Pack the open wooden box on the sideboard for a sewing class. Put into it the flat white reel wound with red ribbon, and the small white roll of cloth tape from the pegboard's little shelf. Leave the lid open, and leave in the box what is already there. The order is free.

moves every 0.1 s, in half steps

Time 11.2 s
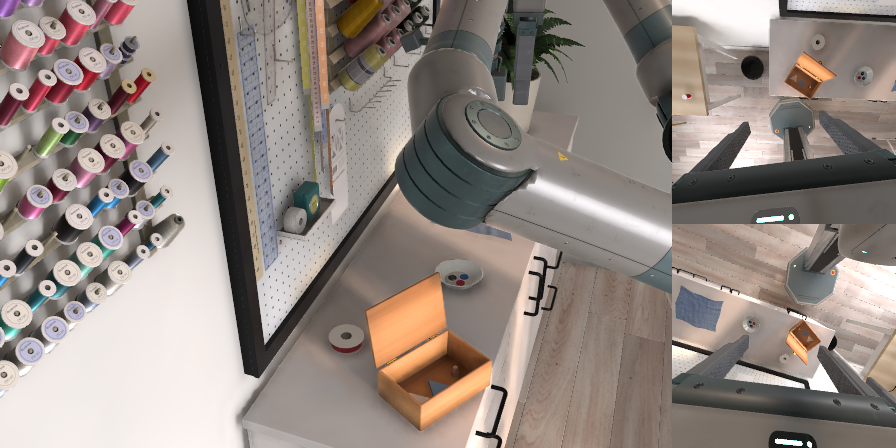C532 R577617544500600500478500402128e623566613 L543627479500600500522500598128e528575397

R502498498 L502498498
R496500496500502500500
R488506496500508502493
R474514496498516504500
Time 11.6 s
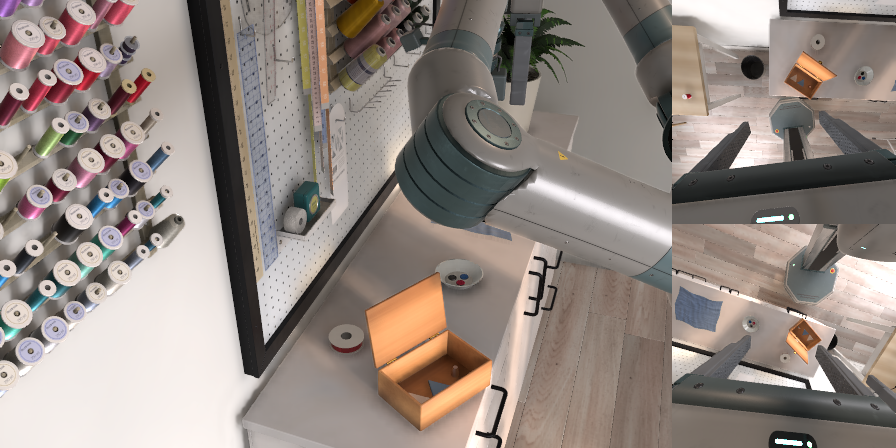C532 R575618544499600500475499403121e623566613 L543626479500600500522500598128e528575397

R458522495498524506494
R440528495498530506500
R428534493496536508494e466502489
R420540493496540508500e466500488
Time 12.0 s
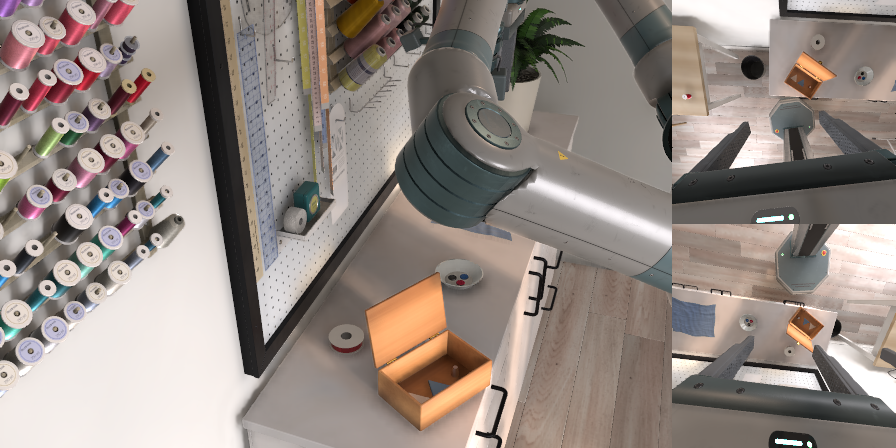C532 R564624544496600498457496410109e618567612 L543626479500600500522500598128e528575397

R418540493496544510494 L502500496
R418540495496544510500
R420538495496544510492
R420538495496542510500e458502483
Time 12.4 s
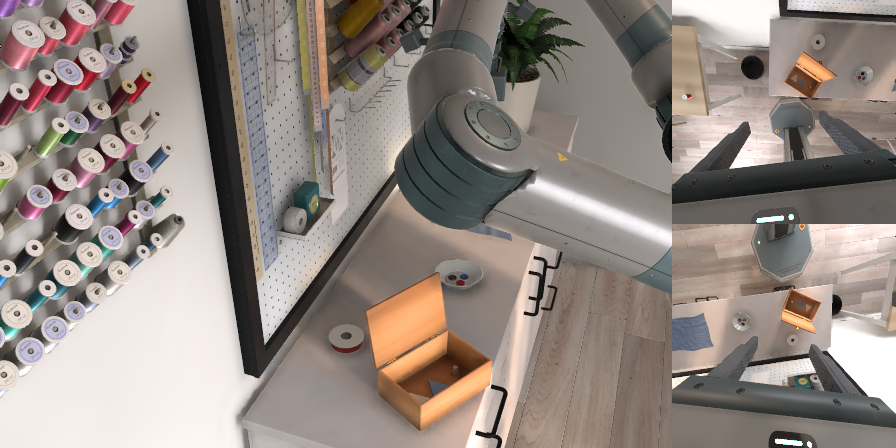C532 R549631543490600497435492425095e612568610 L543627479500600500522500598128e528575397

R418540495496542512493e456502479
R418540495496542512500e456502477
R418540495496542510492e452506477
R418538495496544510500e450504475
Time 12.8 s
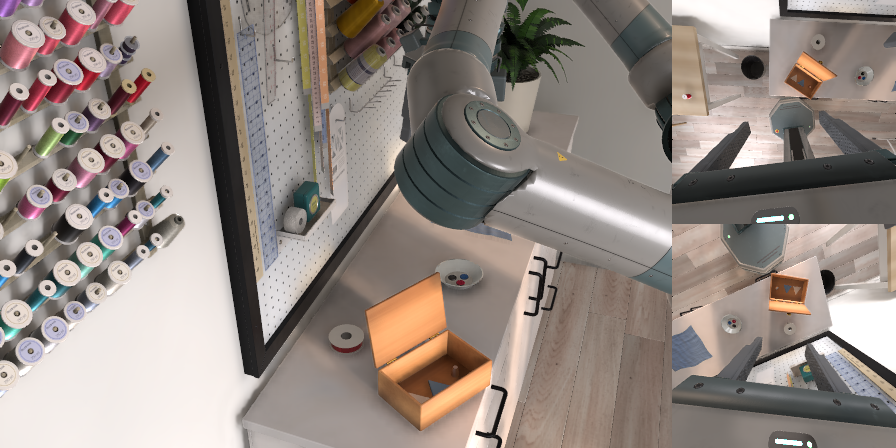C532 R534639543484599498418486445080e604568606 L543627479500600500522500598128e528575397

R420540495496544510492e448506473
R420540495496542512500e448508471
R420540497496542512493e448508469
R420538497496542510500
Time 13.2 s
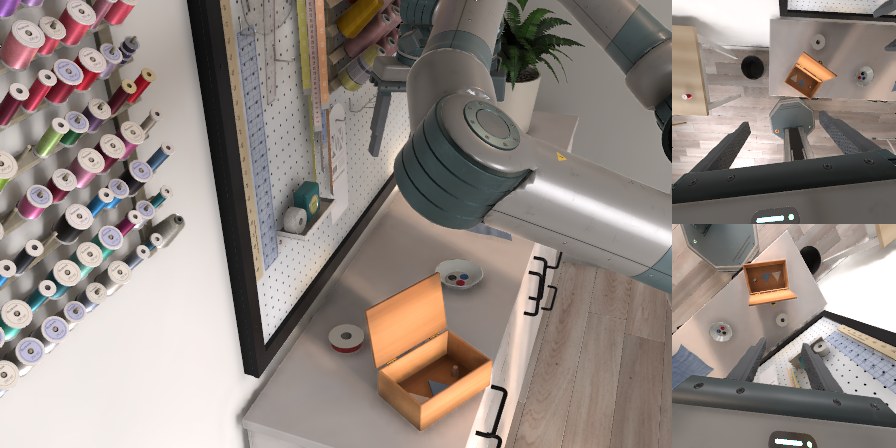C532 R519647543478598501407480469065e595569601 L543627479500600500522500598128e528575397

R420538497496544510494
R418538497496544510500
R418538497496542510493
R420538497496542510500
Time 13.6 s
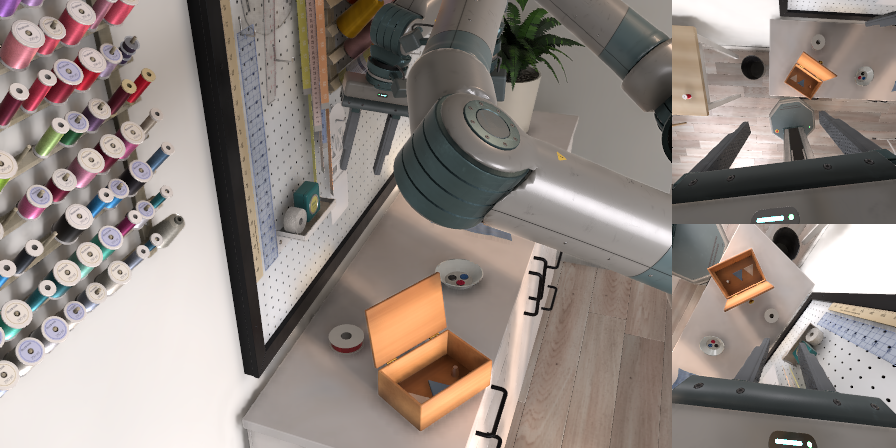C532 R504654543474597505403475496052e585571595 L543627478500600500522500598128e528575397

R420538497498542512494e443516453
R420540499498542512500e443516449
R420538497496542510496
R426536497496540510500
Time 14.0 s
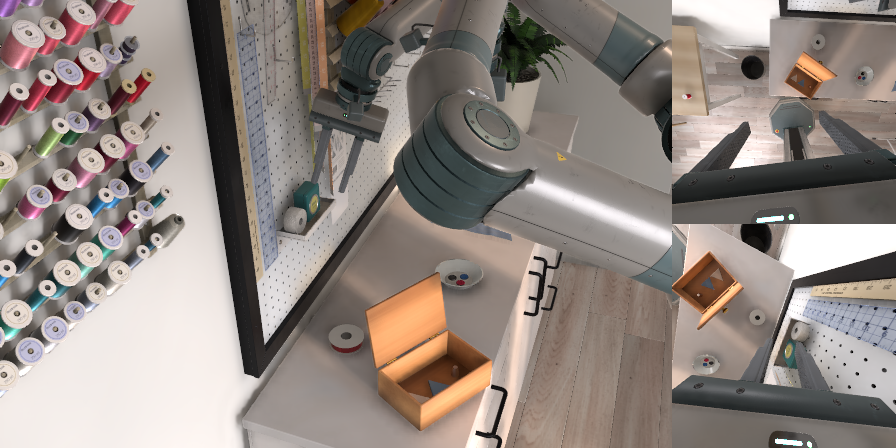C532 R489661543471595510407470522042e576574586 L543627478500600500522500598128e528575397

R432532499496538510500
R448526499498530508500
R464516499498520506500
R480510500500512504500
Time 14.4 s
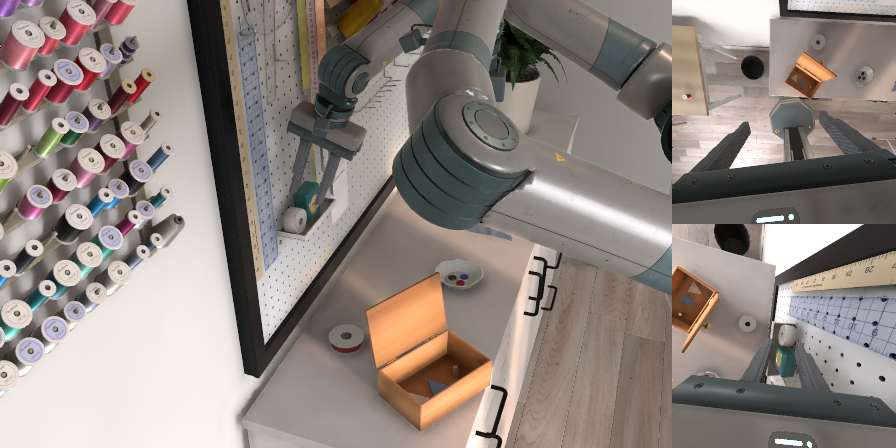C532 R479666543470594514414467538042e568578580 L543627478500600500522500598128e528575397

R490502500500506504497
R498500500500502502497
R500498498500500500497
R502498498500500500500
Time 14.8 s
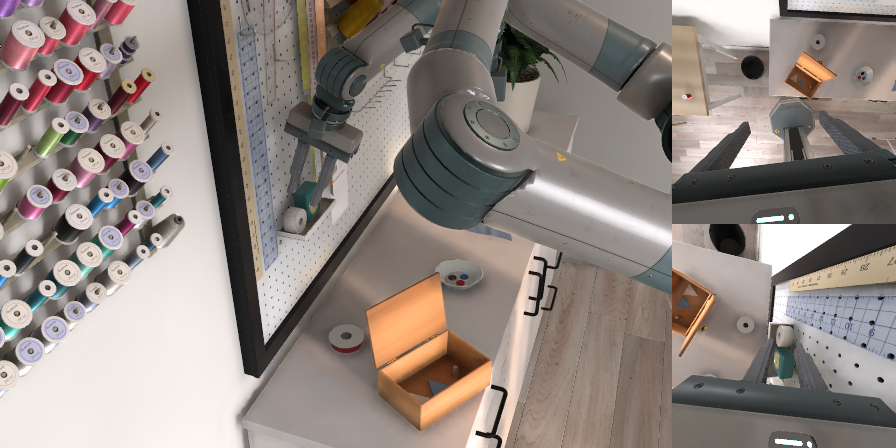C532 R478667543469594514415466539039e567578579 L543627478500600500522500598128e528575397

hold
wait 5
R504498500
R506496498
hold
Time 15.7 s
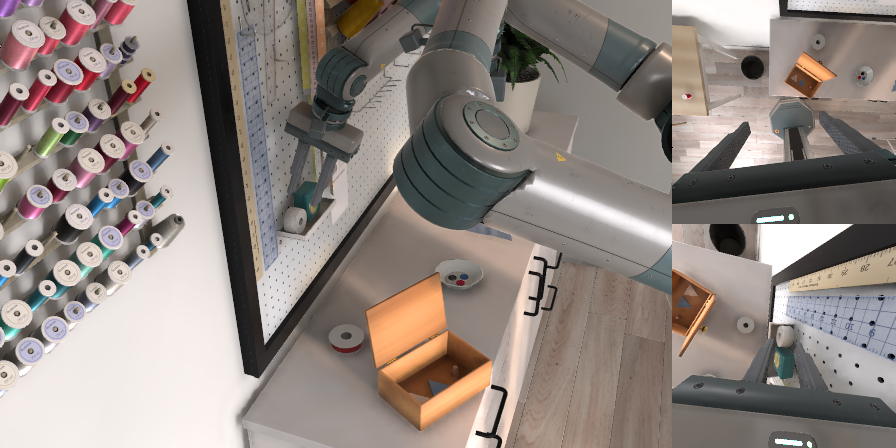C532 R479666542469594514415466539039e567578579 L543627478500600500522500598128e528575397

hold
R502498500
hold
hold
R496504500
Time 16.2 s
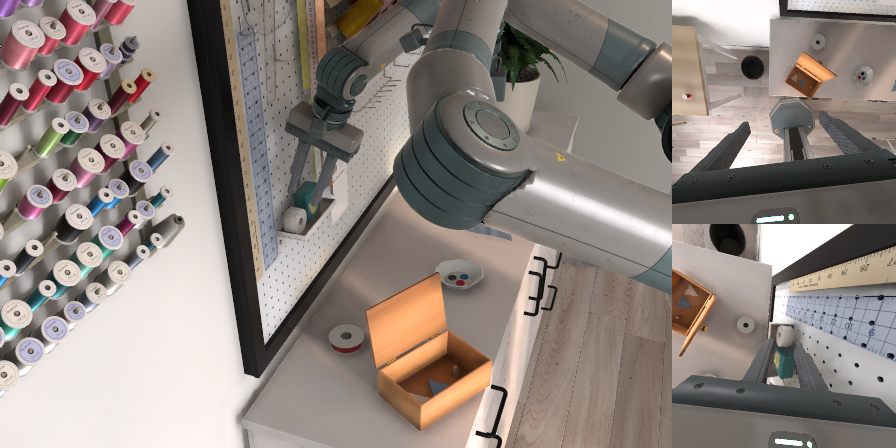C532 R479666543469594514415466539039e567578579 L543627478500600500522500598128e528575397

R486512504
R480526508
R478542508
R484546506
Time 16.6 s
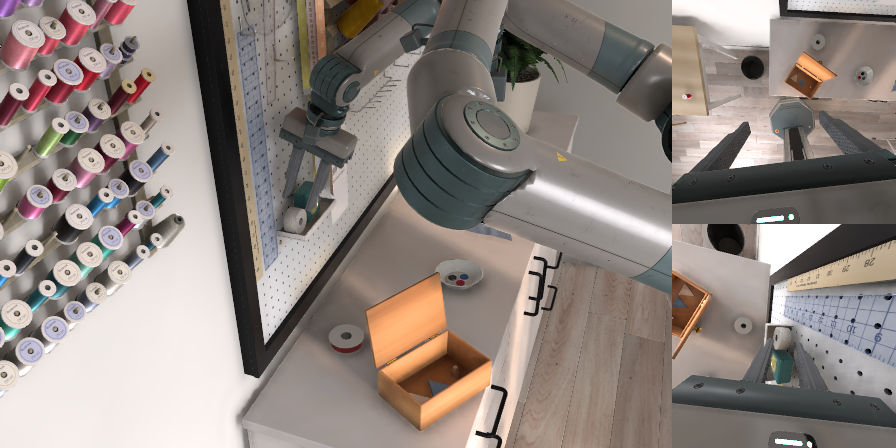C532 R475671544469594514415466539039e565582578 L543627478500600500522500598128e528575397

R492542504
R498530500e488518494
R502522498e490512492
R502514498
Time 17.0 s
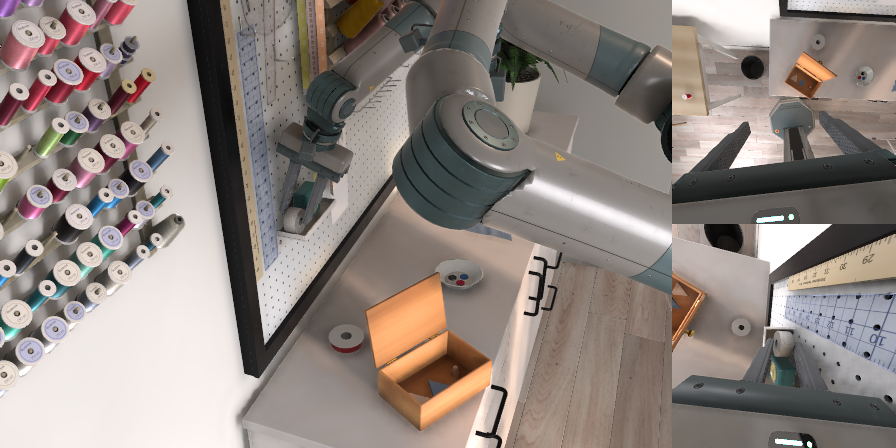C532 R474678544469594514415466539039e563585578 L543627478500600500522500598128e528575397

R502508500500500500496
R502506500
R504504500500500500496
R504504500
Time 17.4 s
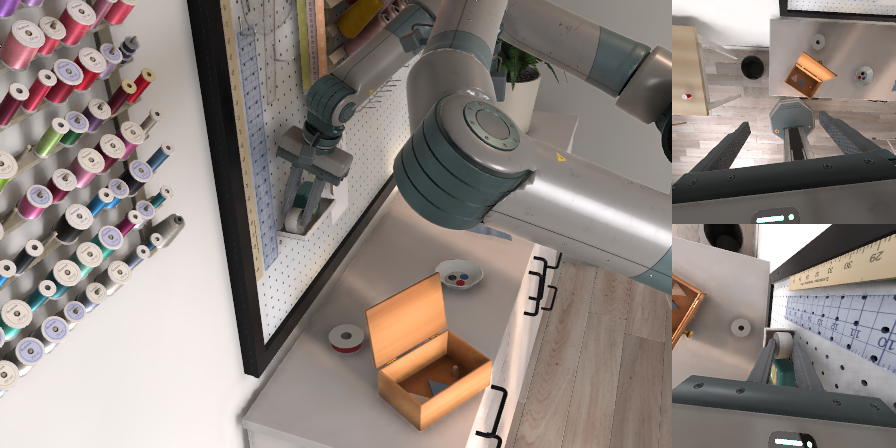C532 R474679544469594514415466539031e563585578 L543627478500600500522500598128e528575397

R504504500500500500496
hold
hold
R504490498
R508478494500500498506
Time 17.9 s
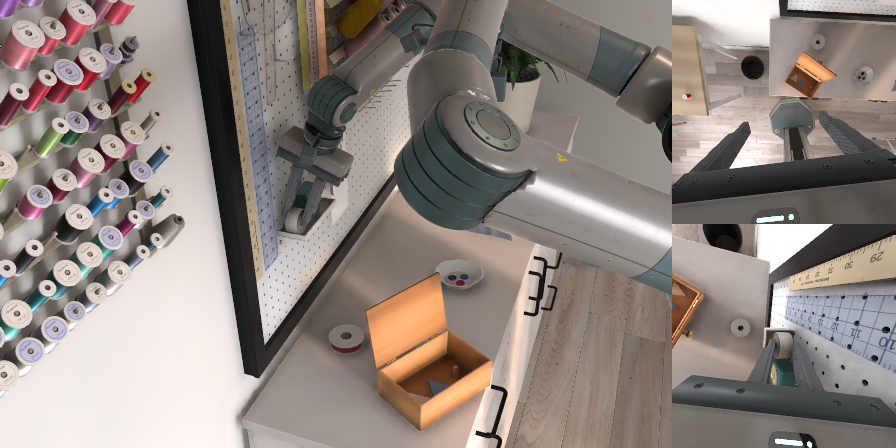C532 R474679544469594514415466539031e563585578 L543627478500600500522500598128e528575397

R526462482500500500500
R548460473500502500500
R571482465500514502500e514484510
R579508463500528504500e504498504
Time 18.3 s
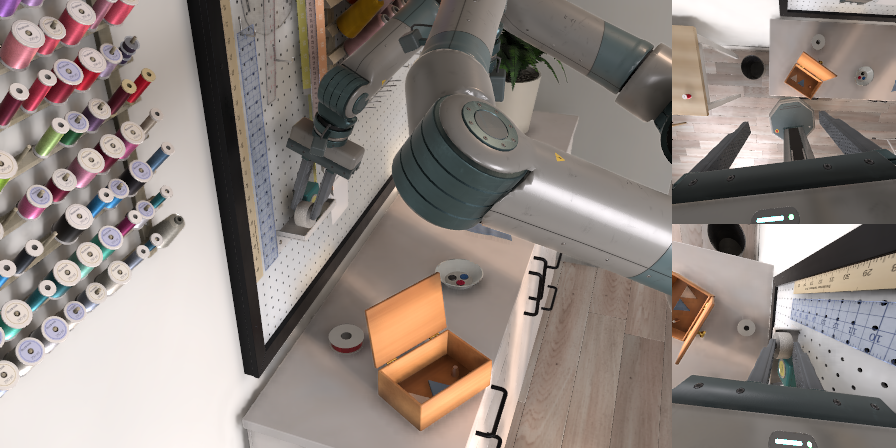C532 R481674540469594515416465541031e566580579 L543627478500600500522500598128e528575397

R572530467500538504500
R562538473498542504500
R554542475498544504500
R554540477498544504500
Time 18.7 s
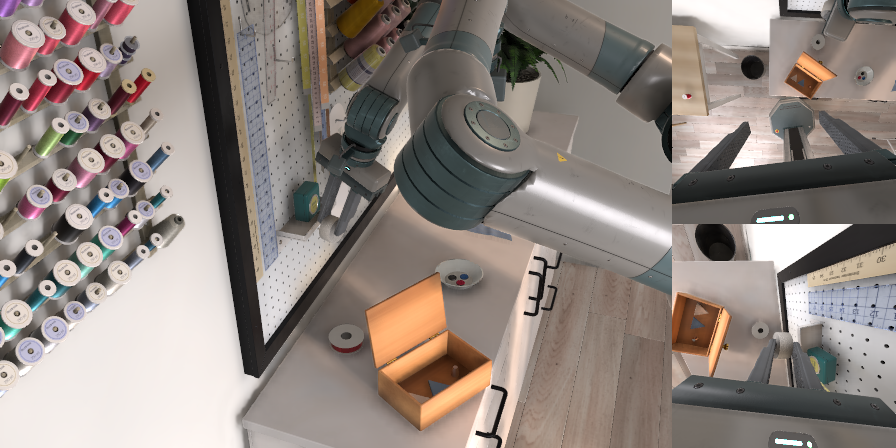C532 R492680535471593522430463561031e565580577 L543627478500600500522500598128e528575397

R556540477500544504500
R558538477500544506500
R560538475500544506500
R558538475498544504500e474534482
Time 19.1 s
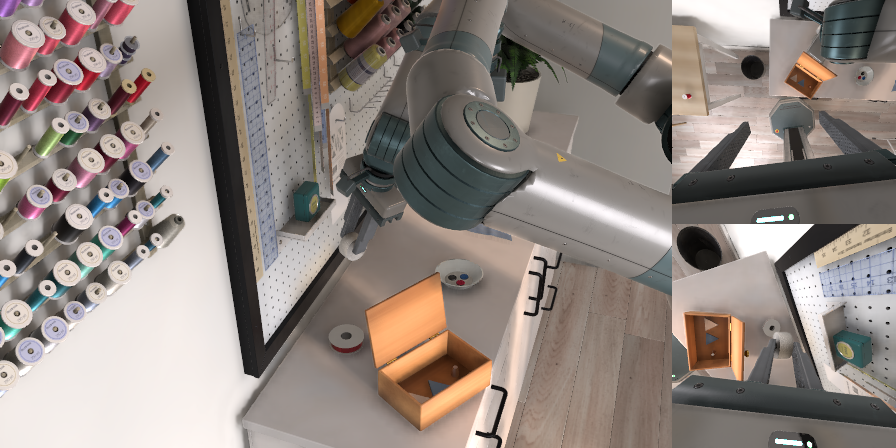C532 R502687531474592529450461578031e561581571 L543627478500600500522500598128e528575397

R558538475498544504500e474538484
R558536475498544504500e474536480
R560534473500544506500
R560532473500544506500
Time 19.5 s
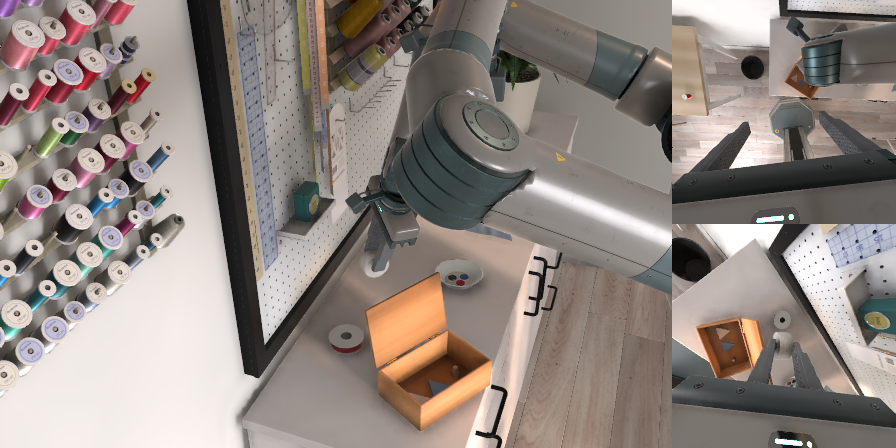C532 R512694526481592535474461589031e557586567 L543627478500600500522500598128e528575397

R562532471500544504500
R560532471498544504500
R558534475498544504500
R556538479500544506500
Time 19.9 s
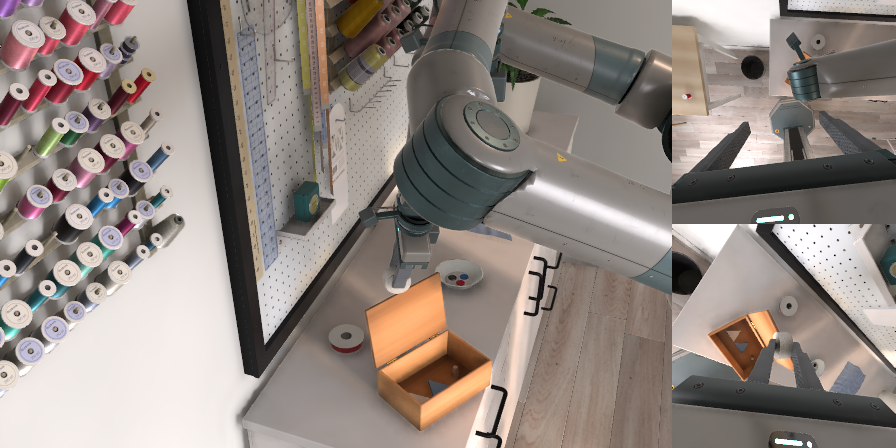C532 R523700521488592538500461592031e553591562 L543627478500600500522500598128e528575397

R554540483500544506500
R550542487500544506500
R544546491498544506500e484538482
R542550495498544504500e486538488
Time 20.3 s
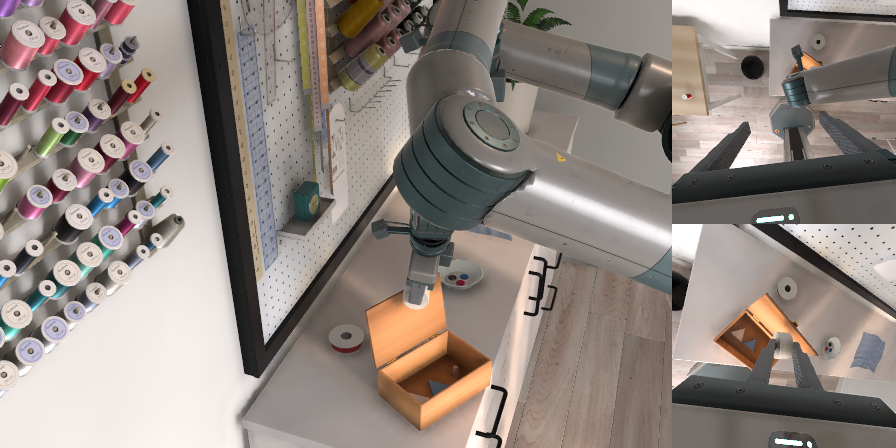C532 R531708518495591541527462588031e550596558 L543627478500600500522500598128e528575397

R538552499498544504500
R536554501498544504500
R532556502500542506500
R530558506500542506500
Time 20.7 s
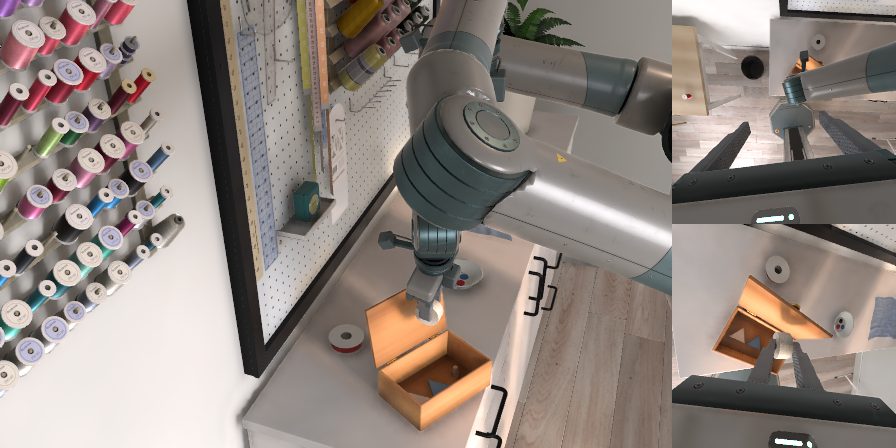C532 R537718518504592540551464578031e548604557 L543627478500600500522500598128e528575397

R528560508500542506500
R526562510498544506500e500568528
R522558512498540506500e503578534
R520552512498536506500e506572532
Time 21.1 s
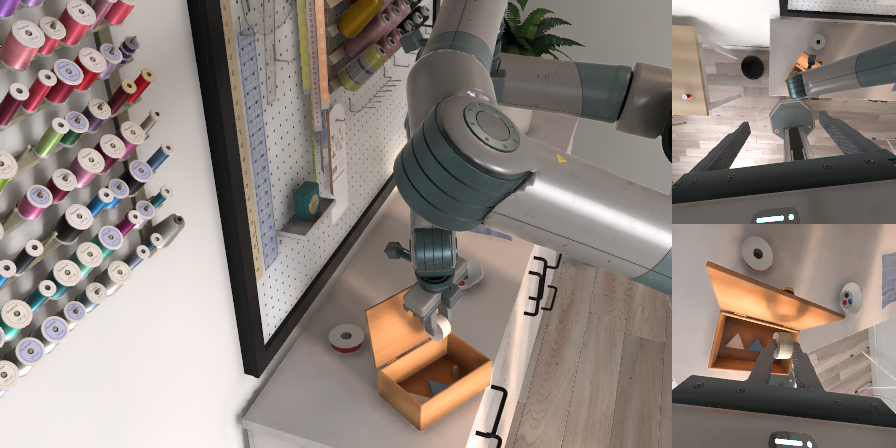C532 R542729520511592537571466562031e547615560 L543627478500600500522500598128e528575397

R514538510500526504500
R508524506500516502500
R506512502500508502500
R504506500500504502500
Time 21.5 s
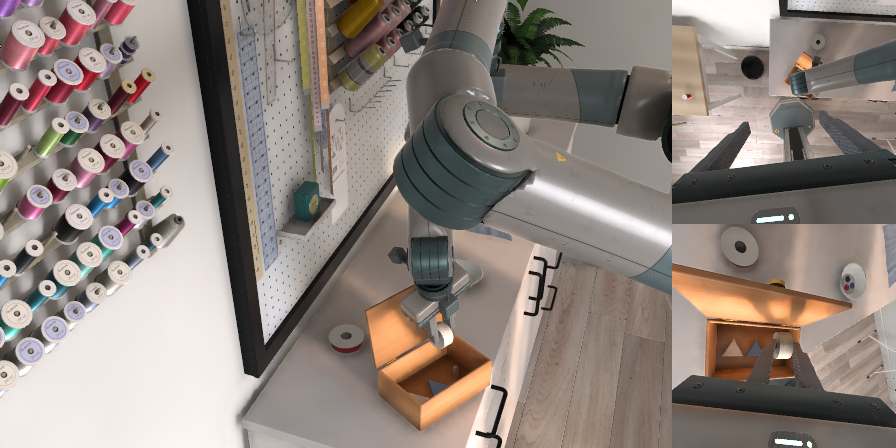C532 R543735521514592536579468552031e548622563 L543627478500600500522500598128e528575397

hold
hold
hold
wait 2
R502508500500502498500
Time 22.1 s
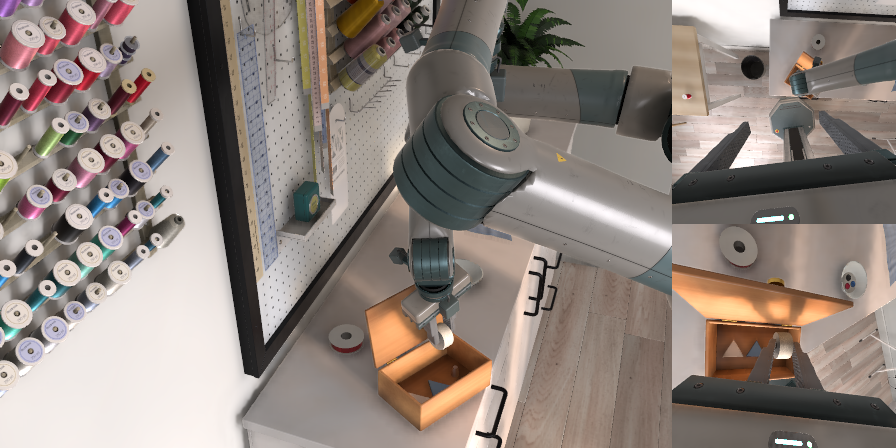C532 R543736521514592536579468552031e548622563 L543627478500600500522500598128e528575397

R502520500
R502540500
R502552500502500500500e500556496
R502562500e506578504
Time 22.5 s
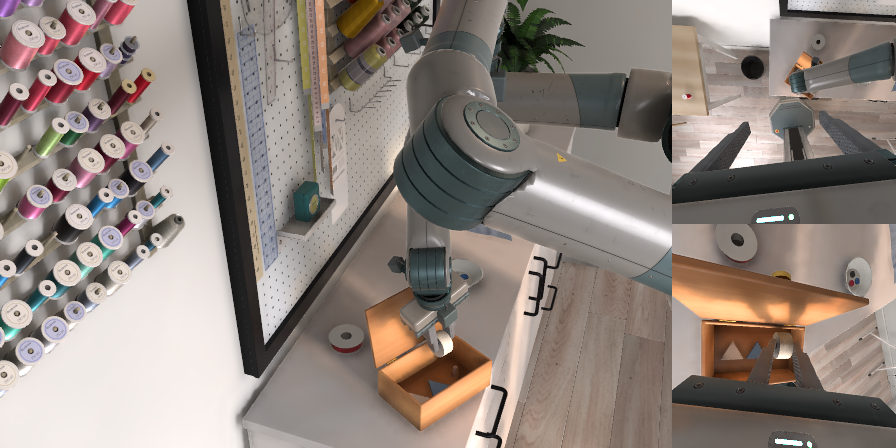C532 R543742521516592536580467551031e548627562 L543627478500600500522500598128e528575397

R502562500
R502552502
R502540500
R502526500
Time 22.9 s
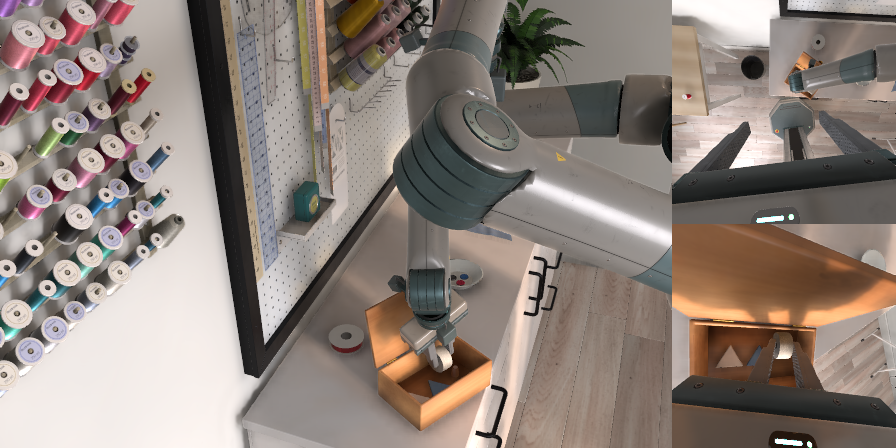C532 R543752521516592536580466550031e549638562 L543627478500600500522500598128e528575397

R502518498
R500512500
R500508500500500500510
R502504500500500500508
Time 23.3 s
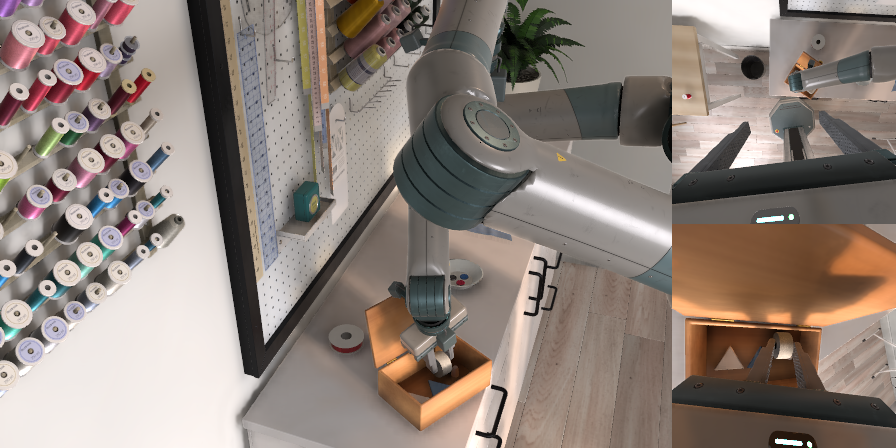C532 R543755521516592536579467551041e549640562 L543627478500600500522500598128e528575397

R502502500
hold
hold
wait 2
R502484500
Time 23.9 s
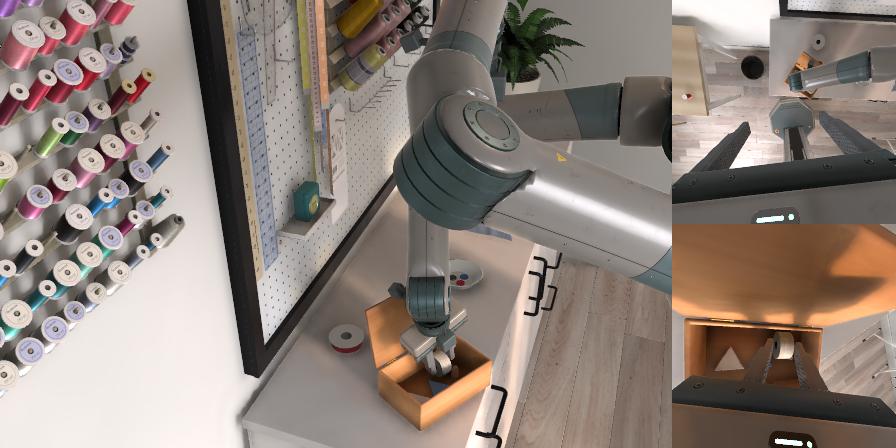C532 R543755521516592536579467551039e549641562 L543627478500600500522500598128e528575397

R502466500
R498436500
R496410502498498500506
R486388504498494502500e502418522
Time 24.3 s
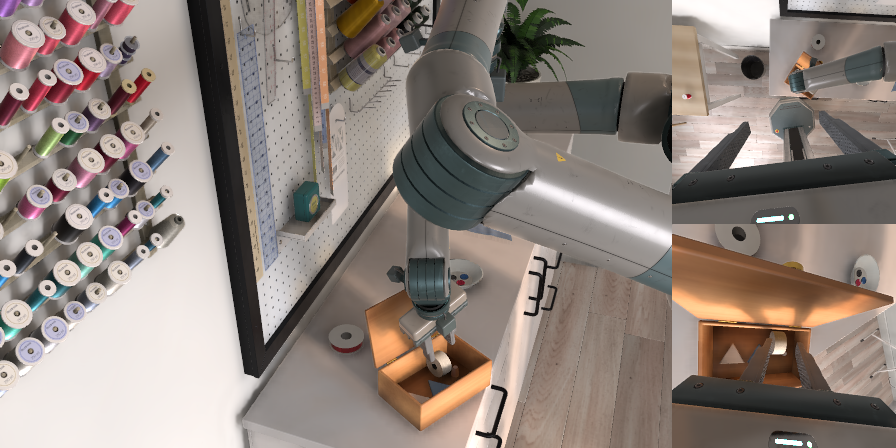C532 R543743521515592536579467551045e549634564 L543627478500600500522500598128e528575397

R476378506496490506506e506404526 Le498504502
R470372506496488506500
R468370506496486506505
R466370505494486506500
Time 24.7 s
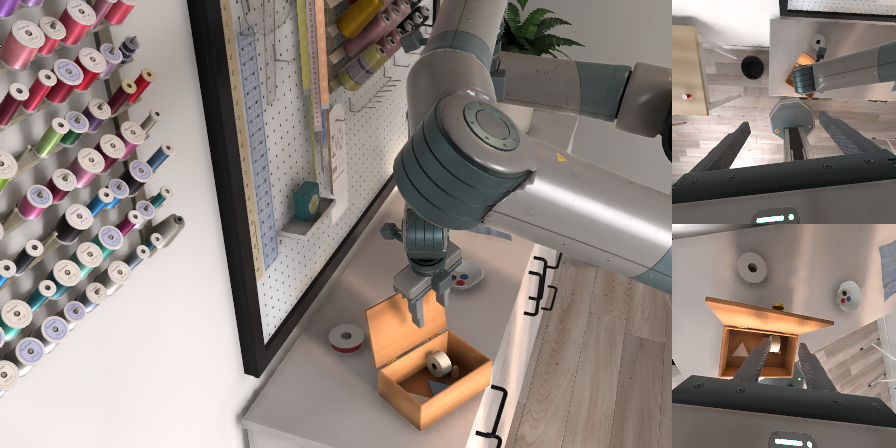C532 R537720522508594534576472558054e551616569 L543627478500600500522500598128e528575397

R466372507494486508505
R468372514494486508500e532412530
R472376522496484508511
R481398546494482510500
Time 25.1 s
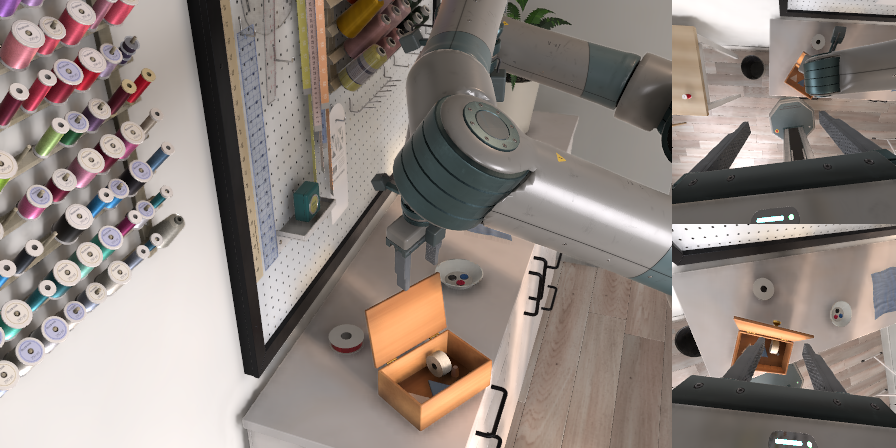C532 R531698525500595531571478567070e557600576 L543627478500600500522500598128e528575397

R493434568494482510510
R487500574494482510500
R473560566494484508506
R455600551494484508500e507568536
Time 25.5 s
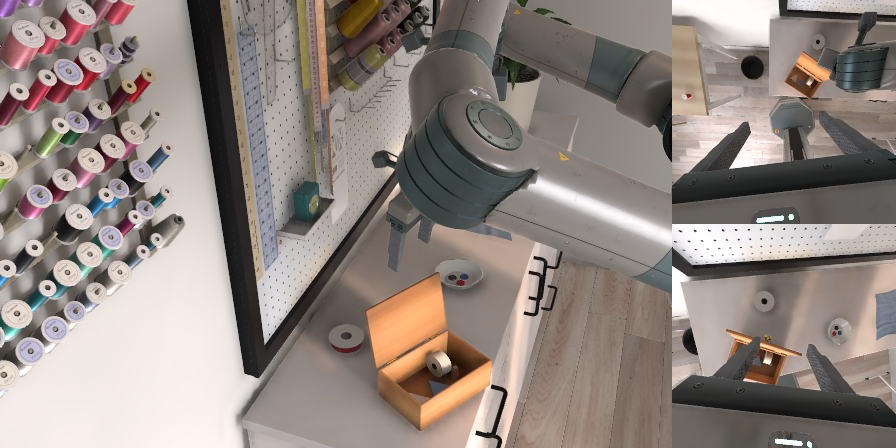C532 R527700538492596526565485575086e566598589 L544626479500600500522500598128e528575396

R445614539494486508504
R440614529494484510500
R438614523496486510504
R436612521496486510500e488580498
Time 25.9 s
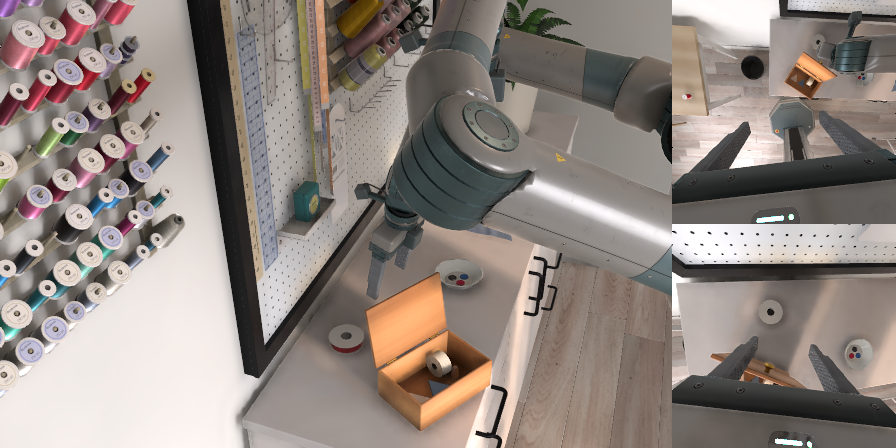C532 R516720543485596522558491581094e565612593 L543627478500600500522500598128e528575397

R434612519496486510503e486578492 Le498504502
R432612517494486510500e488580488 Le498504504
R432612515494486510503e488582484 L502498498
R436604513494486510500e486578478
